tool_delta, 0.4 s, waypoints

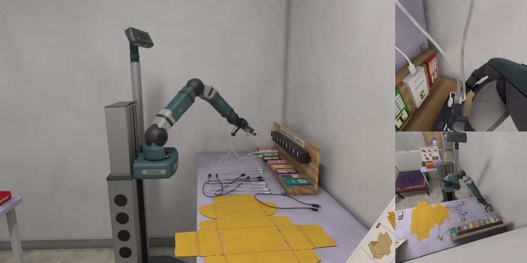R 377 392 1762, 82 57 -4, 5 0 100, 5, tips 17 32 107, 19 59 108, 6 45 62. Base. Camera 580, -1 20 98, 100 3 0

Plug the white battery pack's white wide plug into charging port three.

R462451552509498507495t501510495i501490495m500499501 B500500500
